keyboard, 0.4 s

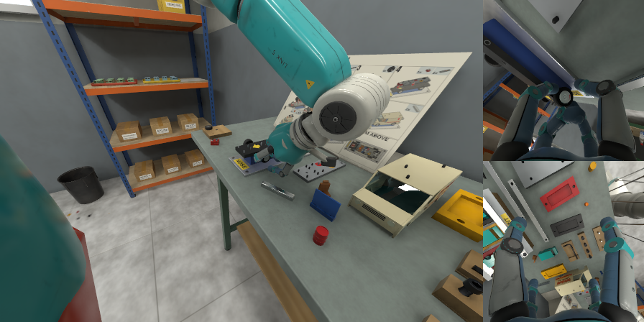R 390 -2 -65, 0 100 0, -75 0 66, 126, tips 0 -73 123, 72 0 123, 0 72 123, -72 0 123. L 63 202 345, -35 70 62, 34 71 -61, 0, tips 0 30 123, 19 0 125, 0 17 79, -20 0 122. Base. Head 42 32. Camera 251, 0 53 85, 100 0 0

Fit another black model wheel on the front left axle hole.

L> a2 w1 e2
